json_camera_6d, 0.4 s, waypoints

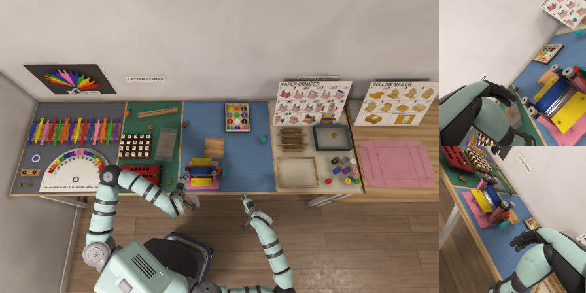R 130 295 1198, 0 36 93, -32 -88 34, 69, tips 13 -1 105, 20 80 105, 5 80 105. L -174 187 1199, 0 16 99, -3 99 -16, 61, tips 13 -3 105, 20 -76 106, 5 -76 106. Base. Camera 1420, 0 -37 -93
{"right": {"position": [0.130, 0.295, 1.198], "rotation": [-0.949, 0.294, -0.115, -0.316, -0.884, 0.344], "gripper": 0.069, "thumb": [0.013, -0.001, 0.105], "index": [0.020, 0.080, 0.105], "middle": [0.005, 0.080, 0.105]}, "left": {"position": [-0.174, 0.187, 1.199], "rotation": [1.000, 0.028, -0.001, -0.028, 0.987, -0.159], "gripper": 0.061, "thumb": [0.013, -0.003, 0.105], "index": [0.020, -0.076, 0.106], "middle": [0.005, -0.076, 0.106]}, "base": [0.000, 0.000, 0.000]}

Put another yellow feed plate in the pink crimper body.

{"right": {"position": [0.130, 0.295, 1.198], "rotation": [-0.949, 0.294, -0.115, -0.316, -0.884, 0.345], "gripper": 0.069, "thumb": [0.013, -0.002, 0.105], "index": [0.020, 0.080, 0.105], "middle": [0.005, 0.080, 0.105]}, "left": {"position": [-0.176, 0.187, 1.198], "rotation": [1.000, 0.027, 0.005, -0.026, 0.986, -0.163], "gripper": 0.062, "thumb": [0.013, -0.002, 0.105], "index": [0.020, -0.076, 0.106], "middle": [0.005, -0.077, 0.106]}, "base": [0.000, 0.000, 0.000]}
